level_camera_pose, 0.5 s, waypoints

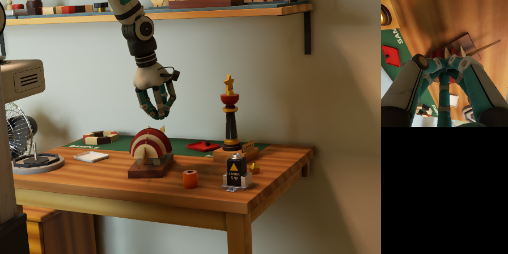R -104 329 1785, 17 97 16, -98 16 12, 9, tips 0 -12 146, 11 -3 147, 7 10 147, -8 11 146, -12 -4 147. Base. Camera 510, -1 20 98, 100 6 0
R474582696517597516402516512009t500500500i500500500m500500500r500500500l500500500 B500500500

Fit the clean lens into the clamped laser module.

R514590666509600504400509496000t500507496i487505493m492489493r507491493l513505492
